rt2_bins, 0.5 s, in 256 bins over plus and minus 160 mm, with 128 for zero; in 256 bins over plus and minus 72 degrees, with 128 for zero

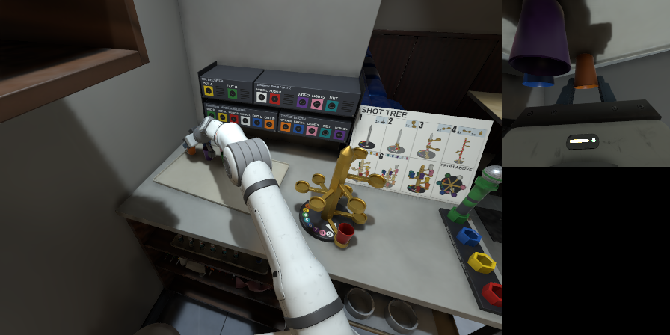R 888 321 62, 58 51 -64, -66 75 0, 41. Base. Head -6 39. Camera 9 141 621, 77 -8 -63, -11 -99 0

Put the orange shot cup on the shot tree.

0 96 99 187 128 128 131 165 128 128 128 128 128
